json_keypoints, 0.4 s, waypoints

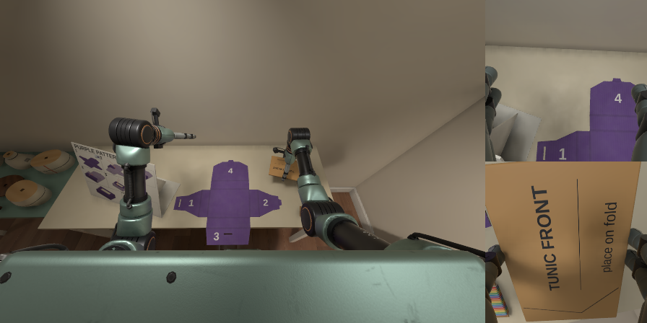R 555 -220 100, 0 0 -100, 97 -25 0, 115, tips 0 -68 146, 12 64 147, -12 64 147. L 548 269 342, 64 0 -77, 0 -100 0, 126, tips 0 75 145, 12 -74 147, -12 -74 147. Base. Head 0 57. Camera 125 1 817, 54 0 -84, 0 -100 0
{"right": {"points": [554.9, -220.2, 219.8, 489.1, -203.1, 99.9, 620.0, -237.2, 99.6], "thumb": [0.0, -68.3, 146.0], "index": [11.5, 63.8, 146.7], "middle": [-11.5, 64.4, 147.1]}, "left": {"points": [472.0, 269.0, 434.3, 548.3, 196.1, 341.6, 548.4, 342.2, 341.8], "thumb": [0.0, 75.1, 145.4], "index": [11.5, -74.1, 146.5], "middle": [-11.5, -74.1, 146.5]}, "base": [0.0, 0.0, 0.000], "head": [-0.001, 0.993]}

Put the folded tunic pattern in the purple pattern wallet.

{"right": {"points": [579.1, -162.0, 237.0, 523.0, -141.6, 116.7, 636.0, -182.3, 117.2], "thumb": [0.0, -53.6, 148.7], "index": [11.5, 51.7, 148.7], "middle": [-11.5, 53.0, 149.1]}, "left": {"points": [471.1, 268.5, 434.7, 547.4, 195.5, 342.1, 547.6, 341.6, 342.3]}}
